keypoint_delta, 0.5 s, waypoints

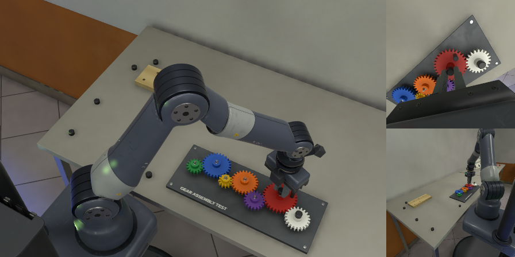R 239 1098 665, 1 100 0, 62 0 -78, 18. Base. Camera 1177, 0 78 62, 100 0 0

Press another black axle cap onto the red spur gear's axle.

R499510500512501486490501514 B500500500
